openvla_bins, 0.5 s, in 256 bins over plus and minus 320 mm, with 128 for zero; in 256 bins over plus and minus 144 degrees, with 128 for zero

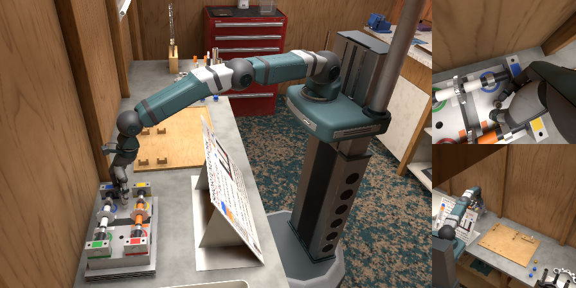R -289 159 997, 19 98 2, -63 10 77, 9, tips 15 29 125, 16 62 124, 7 44 63. Base. Camera 846, 2 -81 -58

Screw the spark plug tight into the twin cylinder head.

128 129 128 129 121 126 0 128 133 127 129 124 127 128 128 129 128 128 128
